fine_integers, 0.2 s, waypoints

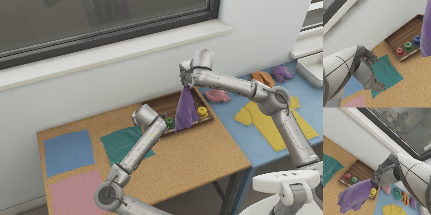R 731 29 406, 1 0 -100, 100 1 1, 0, tips 18 45 134, 24 56 136, 9 52 136, -11 51 132. L 687 260 225, -5 0 -100, -100 -1 5, 75, tips 11 -5 134, 25 -96 136, 6 -97 136, -12 -97 132. Base. Camera -187 501 1338, 64 -24 -73, -37 -93 -2
73125,2910,40609,22129,22241,55,0,1764,4528,13443,2435,5562,13577,855,5220,13613,-1130,5134,13158,68744,26045,22504,22067,-21878,-546,7543,1111,-498,13401,2529,-9635,13600,623,-9686,13556,-1151,-9712,13173,0,0,0

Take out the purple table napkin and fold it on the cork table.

73726,2916,40226,22152,22281,-3,0,2184,8044,11592,2049,3509,12564,542,3995,12871,-1131,5129,13159,69232,26016,22152,22043,-21856,-592,7534,1120,-499,13404,2532,-9618,13601,664,-9683,13571,-1146,-9729,13172,-52,2,2
